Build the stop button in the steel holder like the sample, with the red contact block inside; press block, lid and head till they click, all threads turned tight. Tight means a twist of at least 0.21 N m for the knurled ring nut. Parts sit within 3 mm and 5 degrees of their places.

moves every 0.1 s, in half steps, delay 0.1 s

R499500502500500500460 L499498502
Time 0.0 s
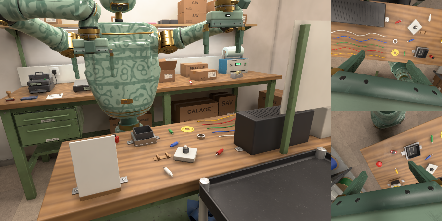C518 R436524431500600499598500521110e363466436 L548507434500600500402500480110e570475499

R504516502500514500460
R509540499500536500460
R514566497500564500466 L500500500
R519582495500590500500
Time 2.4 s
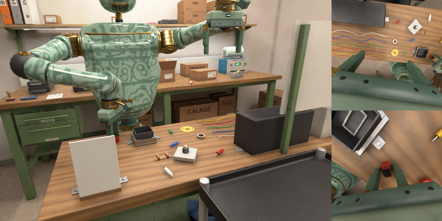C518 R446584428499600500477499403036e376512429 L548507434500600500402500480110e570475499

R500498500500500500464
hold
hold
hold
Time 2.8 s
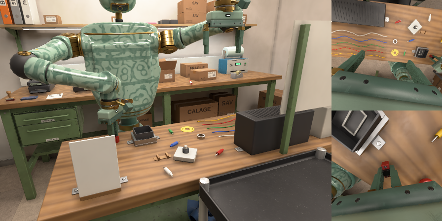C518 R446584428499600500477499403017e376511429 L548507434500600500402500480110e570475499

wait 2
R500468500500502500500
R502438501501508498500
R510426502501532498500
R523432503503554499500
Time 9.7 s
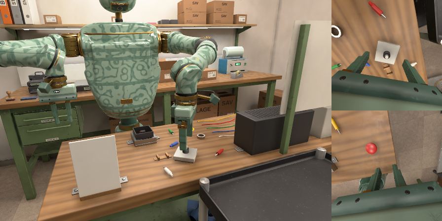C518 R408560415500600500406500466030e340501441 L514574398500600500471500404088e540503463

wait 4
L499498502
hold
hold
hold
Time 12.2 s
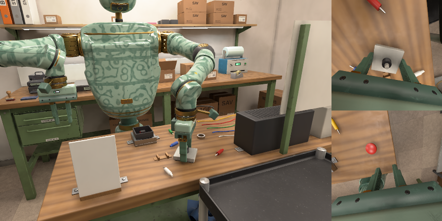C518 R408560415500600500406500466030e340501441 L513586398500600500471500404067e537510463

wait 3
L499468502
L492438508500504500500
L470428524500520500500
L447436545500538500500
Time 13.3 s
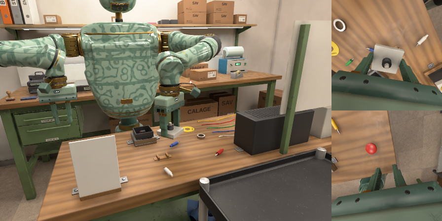C518 R407560415500600500406500466030e340501441 L496568411499600498436498423067e544500466

L412486571496558500500
L415492568496556500500
L428502557496548500500
L448510541496534500500
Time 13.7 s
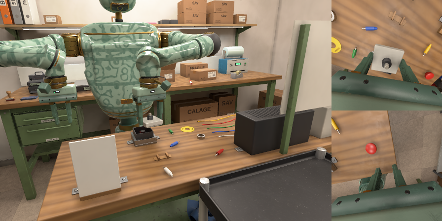C518 R407560415500600500406500466030e340501441 L479566425498600495410496456067e541500464

L474508521497518501500
L490502509
hold
hold
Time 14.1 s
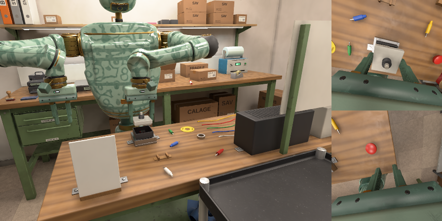C518 R408560415500600500406500466030e340501441 L474567429497600493406495467067e540501463

L500520500502500501500
L499536502504502500500
L499534502
L501520503
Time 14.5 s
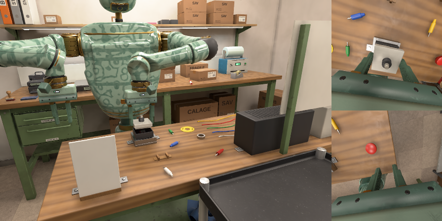C518 R408560415500600500406500466030e340501441 L474572429497600496406496467067e539505463

L504508510
L507502514
L504502510508500497500
L500506504514500493500
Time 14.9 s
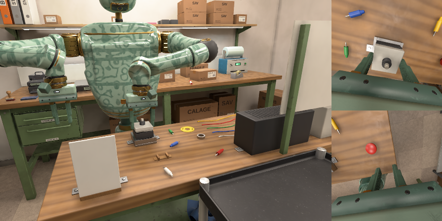C518 R408560415500600500406500466030e340501441 L474574431497600496406496467067e540505464

L498506499511500494500
L497504497
L496504498
hold
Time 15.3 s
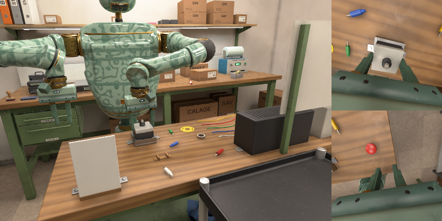C518 R408560415500600500406500466030e340501441 L474575430500600502406501467067e537505462

hold
hold
L499512502
L499518502
L499518502
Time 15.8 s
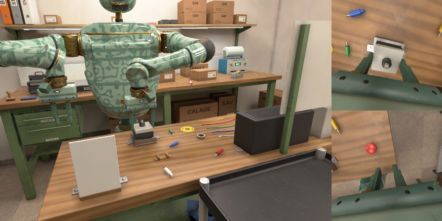C518 R408560416500600499406500466030e340501441 L474575430500600501406500467067e537505462

hold
L499510502
L499504502
L499502502
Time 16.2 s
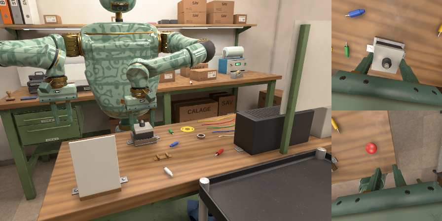C518 R408560416500600500406500466030e340501441 L474575430500600501406500467067e537505462

hold
hold
L499504502502500501517
hold
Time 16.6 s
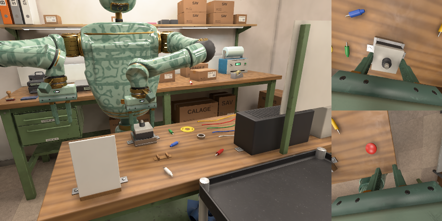C518 R407560415500600500406500466030e340501441 L474575430500600501406500467075e537505462

hold
L500498500
hold
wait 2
L499466502
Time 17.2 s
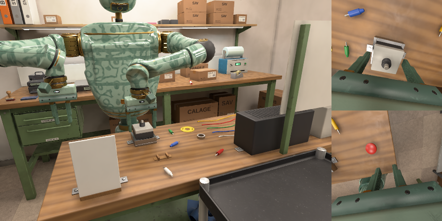C518 R407560415500600500406500466030e340501441 L474576430500600502406500467084e537506462

L501432503
L513426510
L532440518
L560462532
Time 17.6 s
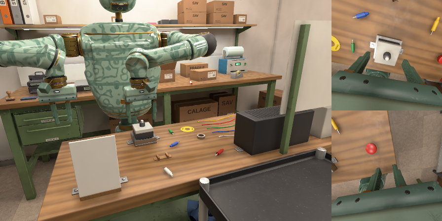C518 R407560415500600500406500466030e340501441 L476563431500600501406500467084e541496464

L585486546500500500494
L597512554
L597530554501500498500
L593542552
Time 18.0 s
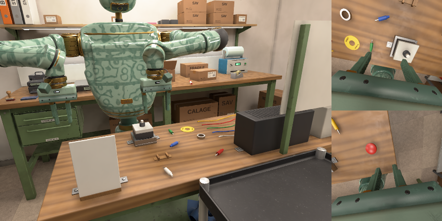C518 R408560415500600500406500466030e340501441 L494562441499600501406500467078e558496477

L589550551499500497500
L586556549
L581558545
L561556534
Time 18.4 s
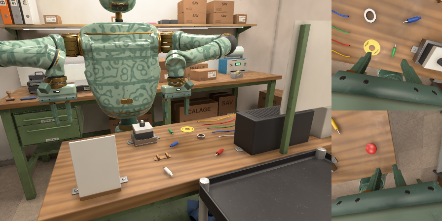C518 R408560415500600500406500466030e340501441 L512573451500600500406500467078e570503495

L539550521
L518530510
hold
hold
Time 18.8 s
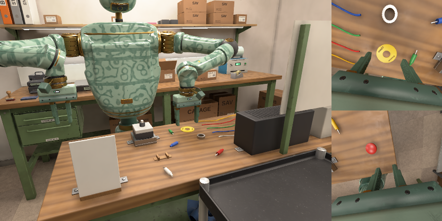C518 R408560415500600500406500466030e340501441 L519582455500600500406500467078e572506500

hold
L502518501
L503536499499500502500
L501534498
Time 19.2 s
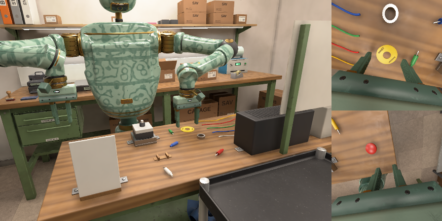C518 R407560415500600500406500466030e340501441 L520585455500600500406500467078e572508500

L500520500
L499508502498500499500
hold
hold
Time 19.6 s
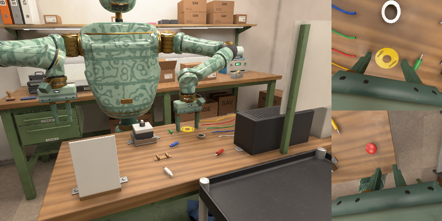C518 R407560415500600500406500466030e340501441 L520588455500600499406500467078e572509499

hold
L500498500
L500498500500500500460
L500498500500500500460
L499498502500500500460
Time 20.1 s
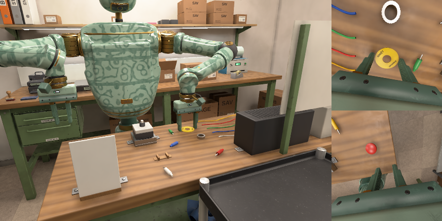C518 R408560415500600500406500466030e340501441 L520588454500600500406500467059e572509499

L499498502500500500490
L500500500500500500490
L500500500500500500490
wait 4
L498472499
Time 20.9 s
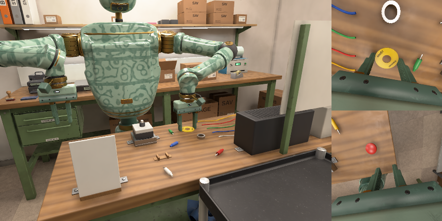C518 R408560415500600500406500466030e340501441 L520588455500600500406500467058e572509499

L493444497500504500500
L470430488500516500500
L447432476500532500500
L430436466501544498500
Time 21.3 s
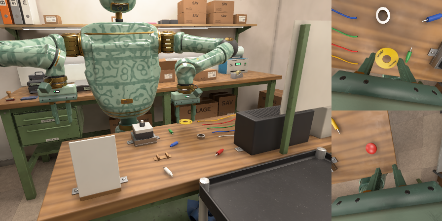C518 R408560415500600500406500466030e340501441 L514575452500600499402500479058e570503495

L423444461499550497500
L419450460499554497500
L417454461498556495500
L414462457498556495500
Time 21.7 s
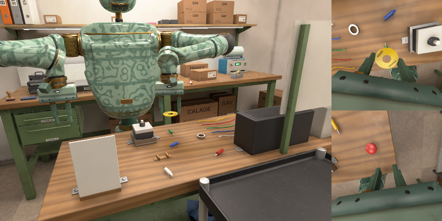C518 R408560415500600500406500466030e340501441 L497564443502600498402503518058e559498478

L413472455498554495500
L413486455497554492500e420506436
L417498459495552491500
L437514469496540494500
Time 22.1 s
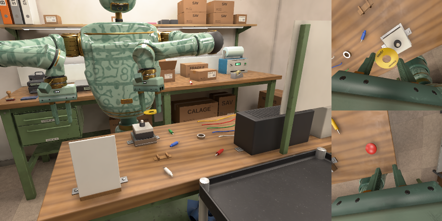C518 R407560415500600500406500466030e340501441 L479560434507600495417508555058e542498464

L461524479497526497500
L484518491498512499500
L498506499498504499500
L501500503
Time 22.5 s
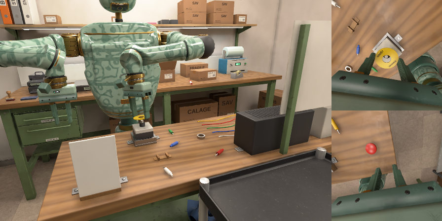C518 R408560415500600500406500466030e340501441 L474564431508599493425510565058e536501461

hold
L500502500
L502516501
L502528501
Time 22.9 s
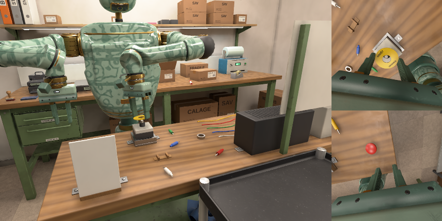C518 R407560415500600500406500466030e340501441 L474565431508599493424511565058e536502461

L502526501498500499500
L502516501
L503506499
L506502496502500501500
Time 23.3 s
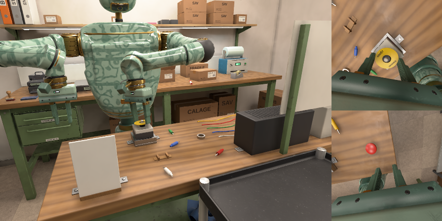C518 R407560415500600500406500466030e340501441 L474569431508599492425511565058e536505462

L505502498507500509500
L502504501513500516500
L499506502510500513500
L499510502
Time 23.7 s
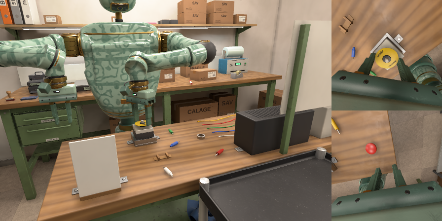C518 R408560415500600500406500466030e340501441 L474570430500600499424501565058e539508463

L497512501
L499510502
L499508502
L499506502
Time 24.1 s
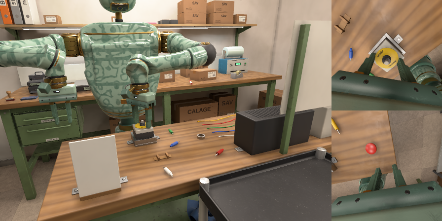C518 R407560415500600500406500466030e340501441 L474572431500600499424501565058e539509464

hold
hold
L499502502501500498515
hold
hold
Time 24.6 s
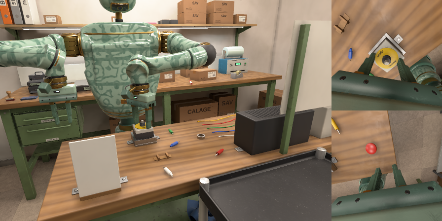C518 R408560415500600500406500466030e340501441 L474572431500600500424500565073e538509463

hold
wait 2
L502472501
L506442500500498500500
L530436502500488500500
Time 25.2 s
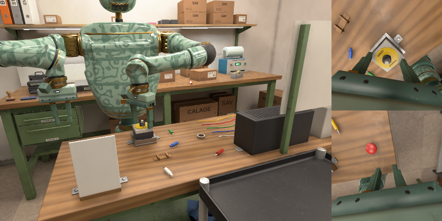C518 R408560415500600500406500466030e340501441 L475568431500600500424501565073e539505463

L560454506500476500500
L590480507500464500500
L605502507500458500477e574500557
L610520507500454500500
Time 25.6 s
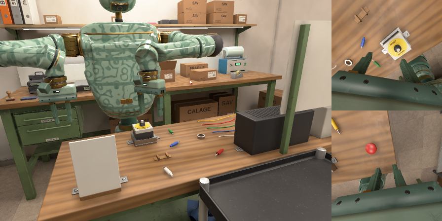C518 R408560415500600500406500466030e340501441 L489561431500600499413501548073e552500472

L610532507502454501500
L606540505502454501500
L604544505500454500500
L601550508500454500500
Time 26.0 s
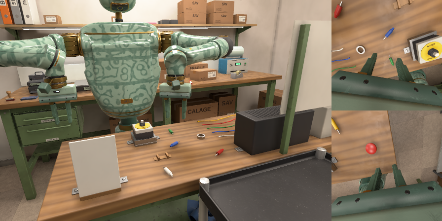C518 R408560415500600500406500466030e340501441 L512568432499600500401499516050e564504485

L596554508500456500500
L574552505498464499500
L547546502499476497500
L521528502501488498500
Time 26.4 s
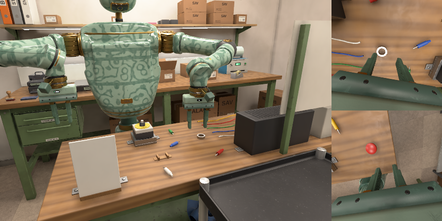C518 R408560415500600500406500466030e340500441 L530579434499600500401499487050e568508493

L506510500500496500500
hold
hold
L498518499
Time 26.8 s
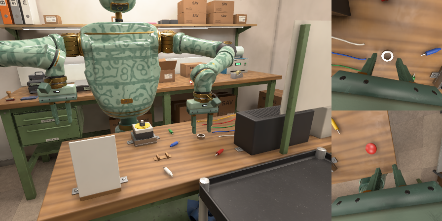C518 R408560415500600500406500466030e340500441 L532582434500600500401500483050e569509493

L497534497
L496532498
L498518499
hold
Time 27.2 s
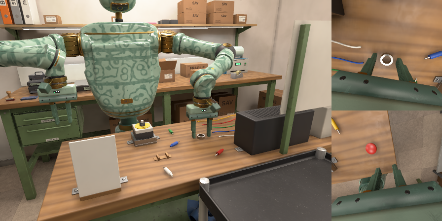C518 R408560415500600500406500466030e340500441 L531588433500600500401500484050e567512492

L499502502
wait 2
L499500502
L499498502500500500460
L499498502500500500460
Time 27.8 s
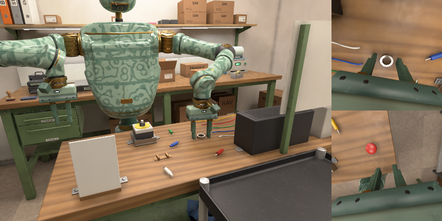C518 R408560415500600500406500466030e340501441 L531588433500600500401500484048e567512492

L500498500500500500467
hold
L500498500
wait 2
L497470501
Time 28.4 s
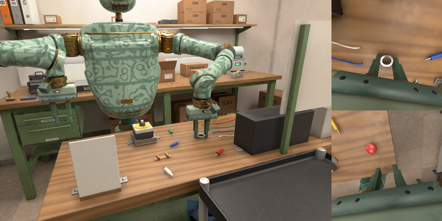C518 R408560415500600500406500466030e340500441 L531588433500600500401500484030e567511492

L488442502500496500500
L463430500500486500500
L435434499500474500500
L414440499500464500500
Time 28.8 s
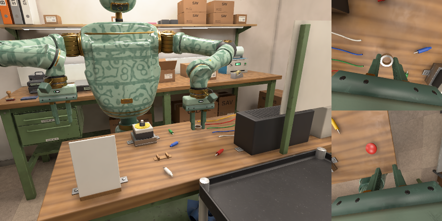C518 R408560415500600500406500466030e340500441 L524575433500600499404500474030e567505490

L405446499499460502500
L401452498498458504500
L399456497496456505500
L397462498495456507500
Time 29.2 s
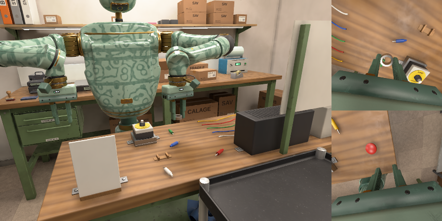C518 R408560415500600500406500466030e340500441 L503564432499600497416498445030e559499479

L395470497494456508500
L395484497494458508500
L399496497492460510500
L423512498492468508500
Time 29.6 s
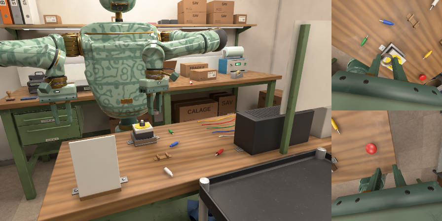C518 R407560415500600500406500466030e340500441 L481560432496600492438491422030e548495468

L451522499495478507500
L477518499498488506500
hold
hold
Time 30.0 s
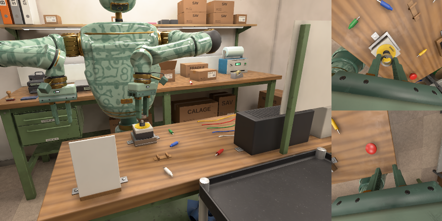C518 R408560415500600500406500466030e340500441 L474564431493599490447488416030e544497465

hold
L502514501499500497500
L502526501
L500524500499500497500
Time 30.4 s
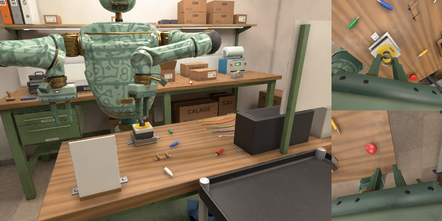C518 R407560415500600500406500466030e340500441 L475567431494599489446488416030e543498465

L500514500
L497506497
L496502494503500499500
L497502497512500492500
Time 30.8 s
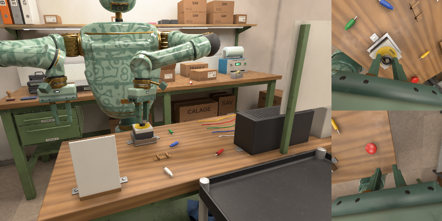C518 R408560415500600500406500466030e340500441 L474569430495599490446489416030e542499464

L500502500519500486500
L499504502515500491500
L501506503
L503508503
